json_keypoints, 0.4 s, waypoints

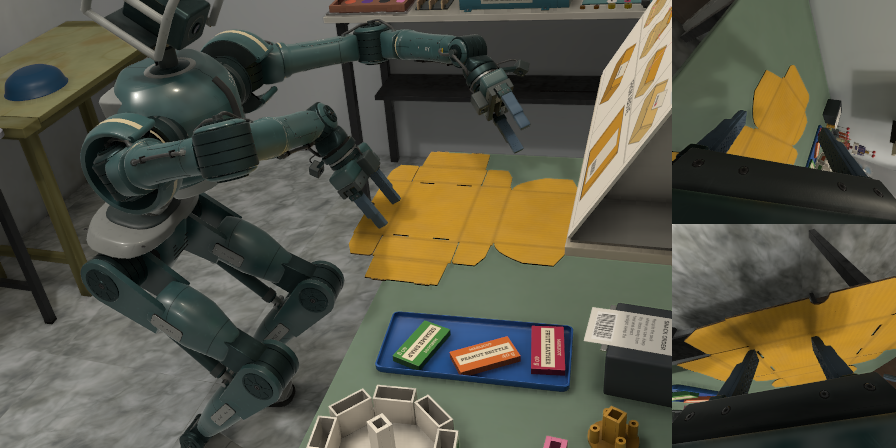R 456 -35 766, 55 1 -84, -1 100 1, 74. L 669 160 832, 58 -56 -59, 22 -59 78, 100. Base. Camera 907 -1183 1529, -37 76 -53, 92 36 -14
{"right": {"points": [389.7, -36.7, 866.3, 455.9, -82.7, 765.7, 455.3, 11.7, 766.4]}, "left": {"points": [599.4, 226.7, 902.9, 682.7, 124.3, 878.7, 656.2, 195.2, 785.5]}, "base": [0.0, 0.0, 0.000]}

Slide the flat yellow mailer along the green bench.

{"right": {"points": [388.9, -35.7, 840.9, 455.7, -80.9, 740.3, 453.8, 13.5, 740.9]}, "left": {"points": [639.8, 251.1, 869.9, 726.3, 149.1, 880.5, 705.1, 190.3, 769.7]}, "base": [0.0, -0.3, 0.000]}
